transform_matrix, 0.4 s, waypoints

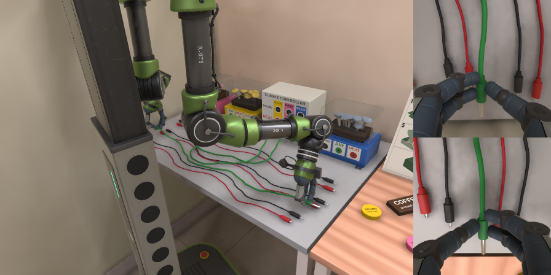R 316 -338 41, 5 -2 -100, 93 36 4, 5, tips 0 -11 143, 12 11 146, -12 12 146. L 137 442 54, 4 3 -100, -100 -7 -4, 5, tips 0 11 144, 12 -11 146, -12 -12 146. Base. Camera -267 -834 701, 41 77 -49, 86 -51 -10
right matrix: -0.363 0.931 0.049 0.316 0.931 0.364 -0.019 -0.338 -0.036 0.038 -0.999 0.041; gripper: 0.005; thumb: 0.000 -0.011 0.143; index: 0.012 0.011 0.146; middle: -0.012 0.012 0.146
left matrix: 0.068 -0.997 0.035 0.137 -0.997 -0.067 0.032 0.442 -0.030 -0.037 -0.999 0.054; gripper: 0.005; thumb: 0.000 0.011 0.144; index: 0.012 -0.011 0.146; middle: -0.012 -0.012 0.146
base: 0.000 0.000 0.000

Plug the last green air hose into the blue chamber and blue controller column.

right matrix: -0.632 0.773 0.059 0.366 0.775 0.632 0.017 -0.321 -0.024 0.056 -0.998 0.078; gripper: 0.000; thumb: 0.000 0.007 0.135; index: 0.012 -0.005 0.139; middle: -0.012 -0.003 0.139
left matrix: -0.206 -0.974 0.100 0.268 -0.979 0.206 -0.008 0.416 -0.013 -0.099 -0.995 0.087; gripper: 0.000; thumb: 0.000 -0.007 0.134; index: 0.012 0.004 0.139; middle: -0.012 0.004 0.139
